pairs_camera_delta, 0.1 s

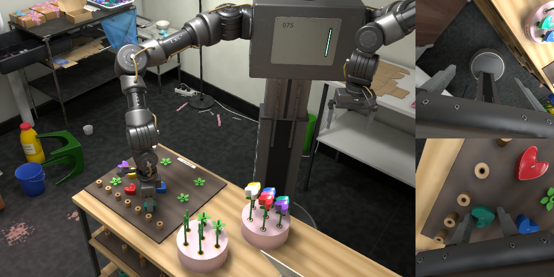R -200 220 1390, -1 79 61, -15 -60 78, 48. L 439 -42 1263, 0 80 60, -100 -5 6, 110. Camera 1043, 0 -80 -60

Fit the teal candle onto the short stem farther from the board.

R: position x=+0 y=+3 z=+1 rotation rx=-0.1 ry=+0.0 rz=+0.0 | L: position x=+0 y=+0 z=+0 rotation rx=+0.0 ry=-0.1 rz=+0.0
